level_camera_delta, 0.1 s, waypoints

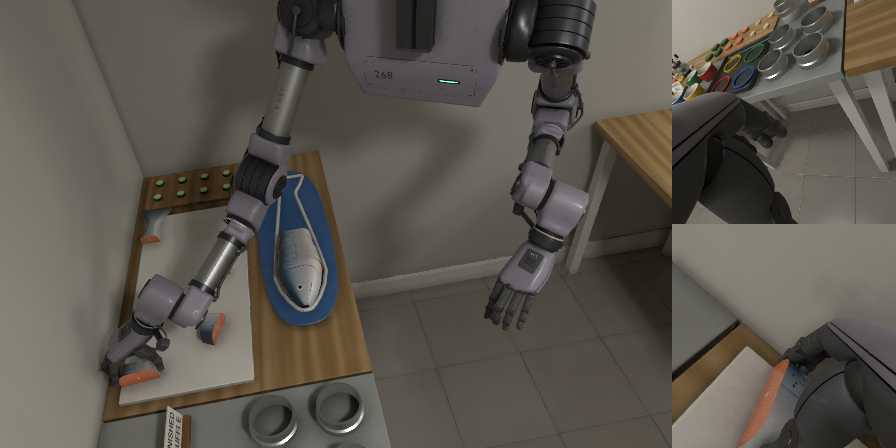R -508 995 637, 1 100 0, -96 1 -27, 76, tips 15 4 125, 25 97 127, 5 92 125, -11 40 63, -27 37 57. L 284 878 692, 0 100 0, 73 0 69, 96, tips 15 12 123, 26 -105 124, 5 -106 125, -16 -106 122, -40 -102 103. Base. Camera 1027, -5 68 73, 100 8 0

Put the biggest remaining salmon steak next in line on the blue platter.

R500500500500500500483t500512500i500497501m500486499r500501496l500500498 L499500500 B500500500
